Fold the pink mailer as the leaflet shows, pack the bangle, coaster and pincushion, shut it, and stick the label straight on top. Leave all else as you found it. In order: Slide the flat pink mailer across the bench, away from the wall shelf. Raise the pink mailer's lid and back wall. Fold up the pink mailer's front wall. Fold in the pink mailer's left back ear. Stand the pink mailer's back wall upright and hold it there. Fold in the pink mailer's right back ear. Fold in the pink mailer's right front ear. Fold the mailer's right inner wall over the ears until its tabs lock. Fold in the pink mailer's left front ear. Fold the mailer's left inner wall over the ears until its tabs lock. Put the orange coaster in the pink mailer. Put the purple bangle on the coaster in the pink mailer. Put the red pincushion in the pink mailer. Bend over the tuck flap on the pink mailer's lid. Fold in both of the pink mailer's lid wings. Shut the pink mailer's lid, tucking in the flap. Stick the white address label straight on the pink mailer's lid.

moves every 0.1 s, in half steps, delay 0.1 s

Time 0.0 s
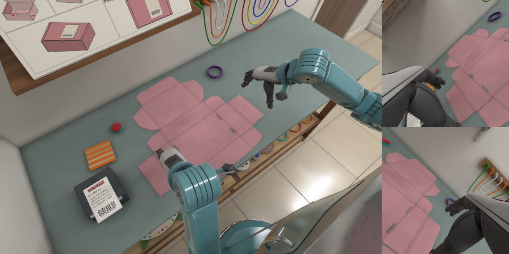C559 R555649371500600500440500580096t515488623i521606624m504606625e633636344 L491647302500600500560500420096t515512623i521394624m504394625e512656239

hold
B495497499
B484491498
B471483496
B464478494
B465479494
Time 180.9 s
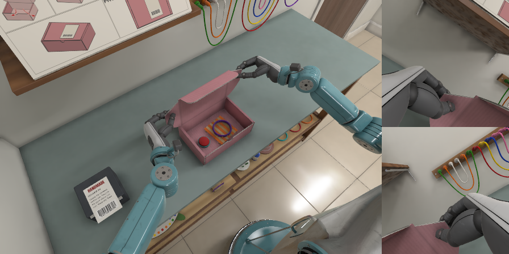C559 R541645391405526481480500598000t516539624i523552624m504553626e647660338 L483645348543526586589500455000t515461624i521448626m505446625e466619227

R513502452498552502500e457562401 L545502475500450500500e500520557
R508504444500552502500e456550403 L555504478500450500500e507544578
R503508439500548502500e456540405 L562508483502454500500
R499512437501542504500e459530409 L565512487504462499500t504481492
R491516441501534508500e463520414 L564518493508468501500e543582587
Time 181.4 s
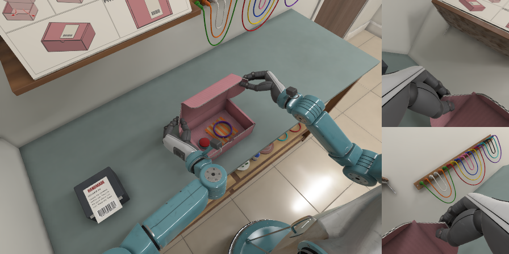C559 R544646380406525523524500597000t516540624i523552624m504553626e637673316 L492646342503525597600500497000t515459624i521447626m505446625e467626241

R486520443502528512500e471514425 L560520497510472501500e555588575
R485522452504520512500e489510449 L552524499510480499500e555582549
R488524459503512510500e506506475 L544528500508490499500e548568521
R497532464503504506500e525508490 L540536494506500499500e538556497
R503542465501498504500e540508498 L536544487504504499500e531550477
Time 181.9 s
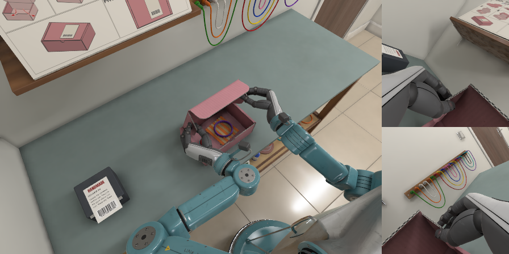C559 R544650370412516544545500590000t516539624i523554625m504554626e633677300 L502649339481515597598501519000t516459624i521444627m505443626e479645256

R508550469499494504500e544510494 L532552483e528544468
R506552473e538508484 L526556486e525540464
R507550479498496498500m501489494e527508478 L518554487498504498500e525536464
R510544486498502498500e519504479 L508548487498500498500e523532466
R505532493e510502488 L503534492497500496500e515520476
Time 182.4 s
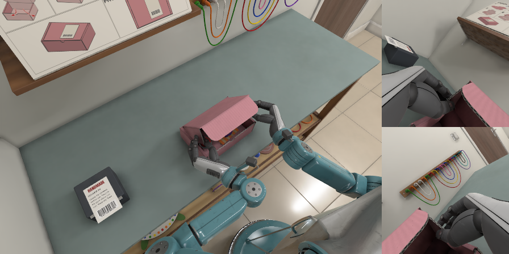C559 R549660364412512545546500589000t515540624i523554625m504555627e642679296 L507660333480513597598501520001t516459624i521443627m505443627e486656249

hold
R498510500 Lt500481492m499508496
hold
hold
R498500500500500500500
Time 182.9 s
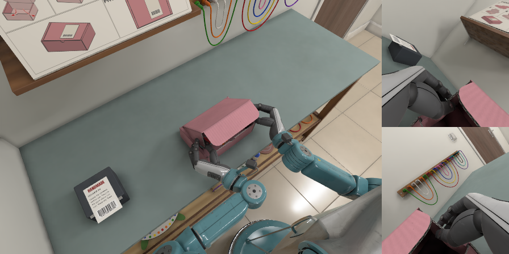C559 R549662364412512546547500588000t515539624i523554625m504554626e643679295 L507662332479513597598501521001t516460624i521445627m504445626e488659246

hold
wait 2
R498502500t502513495i497491496m500493496
R498504500498496498500t501504499i499497499m500498499
R496508501497496496500t500499500i500501500m500501500
Rt500499500i501502500m500502500
